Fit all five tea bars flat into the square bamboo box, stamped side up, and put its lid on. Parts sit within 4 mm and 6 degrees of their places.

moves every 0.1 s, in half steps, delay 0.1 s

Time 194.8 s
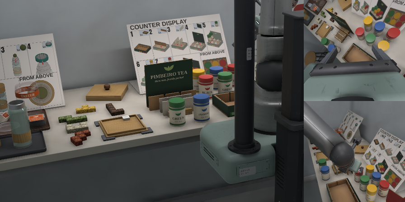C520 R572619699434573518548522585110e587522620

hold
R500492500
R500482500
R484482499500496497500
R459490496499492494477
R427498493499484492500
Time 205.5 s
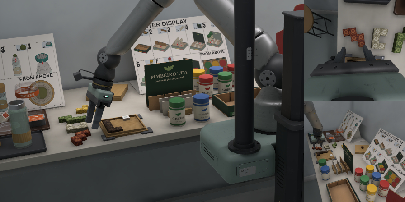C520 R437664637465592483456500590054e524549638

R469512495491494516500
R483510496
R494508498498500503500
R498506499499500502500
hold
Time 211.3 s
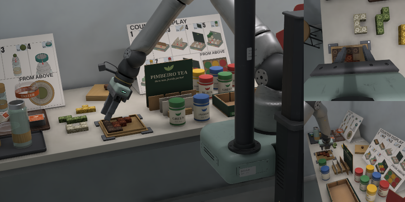C520 R445664655450585485472500596045e540549655

R400506489500504500495e427536471
R428510491e446532479
R453514494e464526489
R475512497502500501500
R488508499
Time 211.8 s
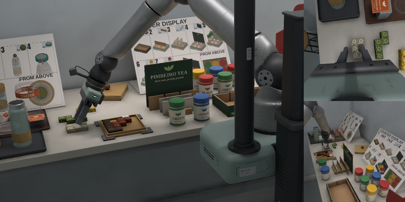C520 R424666652451586486473501596040e523557648

R497506500
hold
hold
R500500500
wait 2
R500508500
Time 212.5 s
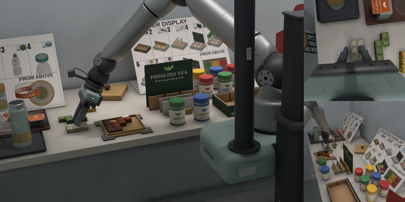C520 R424667653450586486473500596040e521559648

R500514497
R500518497
R500518500
R500512500
R500504500500498500476
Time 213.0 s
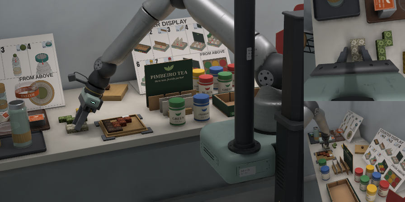C520 R424671652450586486473500596040e520561649

hold
hold
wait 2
R500492500
R506480499500500500490
R531466495
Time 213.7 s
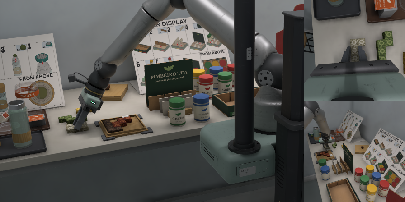C520 R423671652450586486472500596023e520561649

R561458489
R599464484
R630478479
R638490477498498499500
R628498477
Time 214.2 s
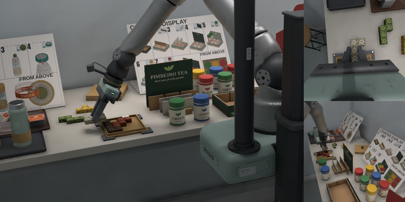C520 R444662649450585486473500596023e536547650

R603504482
R578506486500498500500
R551510490
R533510494
R517508497
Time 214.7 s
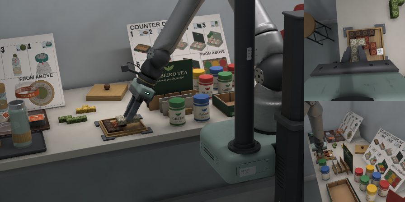C520 R470663644450585485471500596023e555541654

R507506500
hold
R500502500
hold
hold
hold
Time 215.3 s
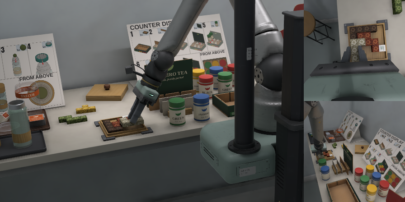C520 R472664644450585485471500596023e556542656

R500502500
R500506500501498498500
R500510500
R500510500
R500510500
R500508500
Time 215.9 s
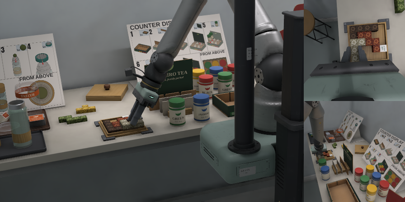C520 R472666644451586485470500595023e554543656

R500508500
R500510500
R500510500
R500508500
R501506498
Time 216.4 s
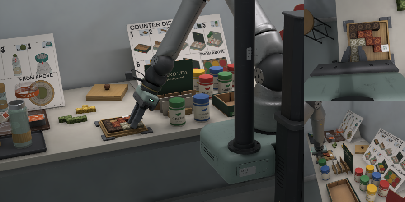C520 R472669644451586485470500595023e553544658

hold
hold
R500500500
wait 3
R500500500500500500510
R500500500500500500509
hold
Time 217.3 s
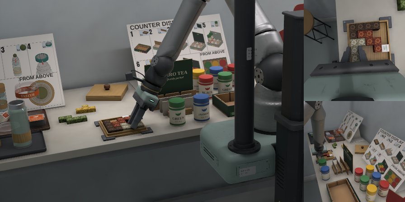C520 R472669644451586485470500595033e553545658

hold
R500498500
R500490500
R492482504500500497500
R475476519502502494500
R449476535503502492503
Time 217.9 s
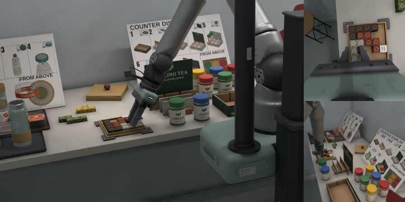C520 R471666645452586485470500596032e553543656

R421480554505500486500
R403486569505500482503
R393492572505502482500e406540471
R398500573505502482503e410558488
R406508568507502483500
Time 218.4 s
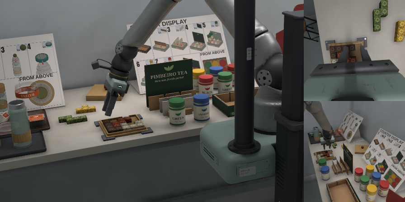C520 R447662661465593489471501596040e534546645

R417510559506500485500
R434514549505500489500
R453518536503502492500
R469516520502502497500
R481514513501500498500
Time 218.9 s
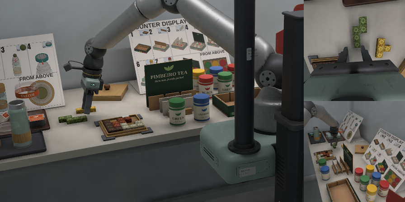C520 R429666674476597493472501596040e515563645

R491510509
R498510503
hold
R500502500
hold
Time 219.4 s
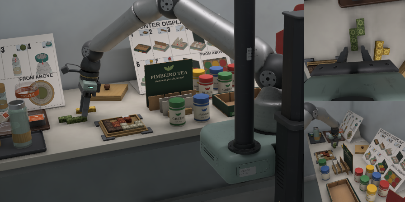C520 R427668676477597493472500596040e512568645

hold
R498506499
R498512499501498498500
R498516499
R500514500
R500510500
R500504500500500500476
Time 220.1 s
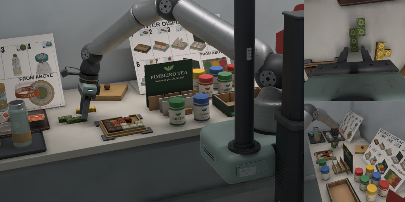C520 R427671676477597493471500596040e511569646

hold
hold
hold
R500498500
R500490500500500500490
R503480500500498500500
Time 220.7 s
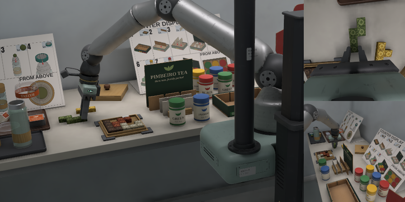C520 R427671676478597493471500596023e511570646

R514466498500486500500
R529460496500472500500
R545464495499454502500
R560478491500440500500
R569490492500432500500
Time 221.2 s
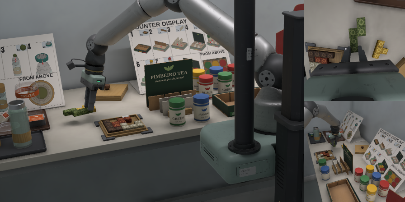C520 R435663675480597488447500585023e517563648

R570496491498430499500
R569500492498430499500e540488533
R568500489500430500500e538488529
R570500491500430500500
R569500492500432497500
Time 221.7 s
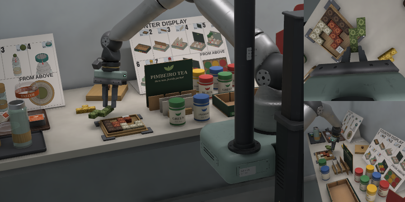C520 R454662672491597478406499534023e529557655

R563500493500436497500
R556500493500442500500
R546502493500452500500
R535504495498464499500
R522508496498476499500
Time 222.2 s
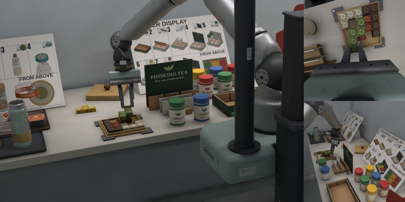C520 R469662670505597477402500480023e536554658

R516510499500486500500
R507508500
R503506500500498500500
hold
R500502500
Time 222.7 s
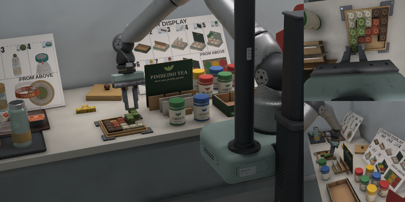C520 R472664670507597477404500471023e537554659

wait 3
R500502500
R500506500
R500508500
R500510500
R500510500
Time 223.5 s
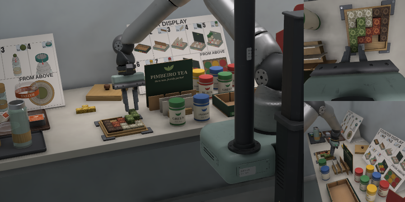C520 R472665670507597477404500471023e537555659

R500510500
R500510500
R500510500
R500508500
R500508500
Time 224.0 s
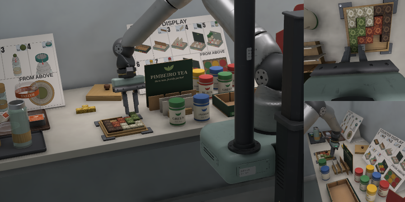C520 R472668670507597477404500471023e536556660

R500506500
R500504500
hold
hold
R500502500500500500510
R500502500500500500509
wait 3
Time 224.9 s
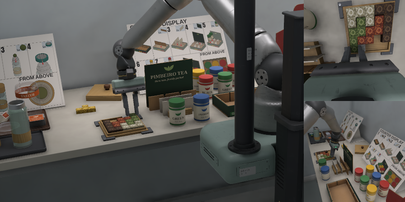C520 R472669670507597477404500471023e535557660

hold
hold
hold
R500496500
R500486500
R486478510503500500500
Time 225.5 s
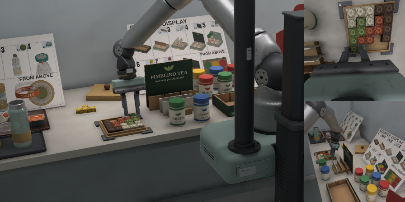C520 R472669670507597477404500471032e536557660

R458474525506502502500
R422480545512504504519
R390484567517506504500e440558502
R374494575518508505537
R376504576518508505500
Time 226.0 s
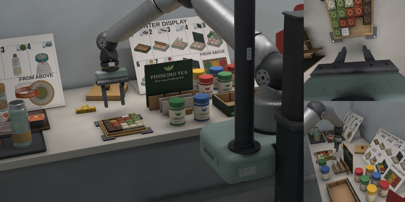C520 R453663682504599486403500475065e528563659

R391510565518506505520
R412516553515506503500
R436516538510504502500
R458516525508502503500
R478514514
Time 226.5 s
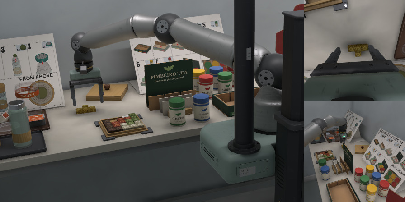C520 R429666696501600498402501479090e509590656

R490510508502502501500
R495508504
R499504502502500501500
R500502500
hold
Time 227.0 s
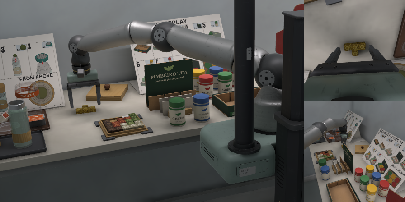C520 R427668698500600500402500480090e506596655

hold
hold
R499506502
R497512500
R498516499498498499500
R498514499
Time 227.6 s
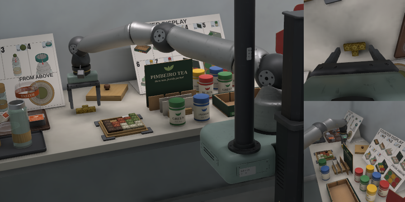C520 R427670698500600500402500480090e506597655

hold
R500504500500500500476
hold
hold
hold
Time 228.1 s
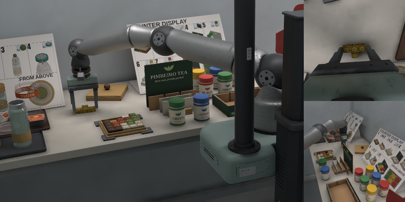C520 R426672697500600500402500479073e505600655

R500500500
R500492500
R501480498500498500490
R505466496502486501500
R510460490500472500500
R514464483500454500500
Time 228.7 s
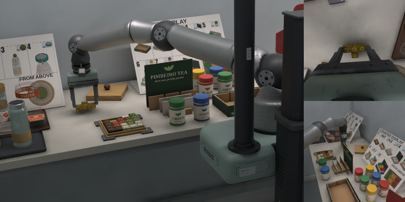C520 R427667697500600500404500472073e506595655

R518478478500438500500
R522488476500432500500
R523496474500430500500
R521500473498430499500
R520500475498428499500e524476514
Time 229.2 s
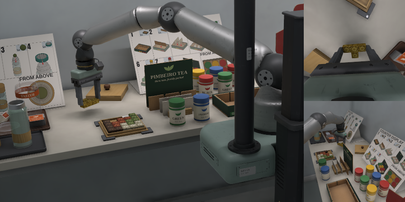C520 R432662691500600500437500423073e513581657

R520500475500428500500e529474515
R523498474500430500500e526474511
R523498474500430500500e525476510
R522500476500430500500e524480512
R520500475500430500500
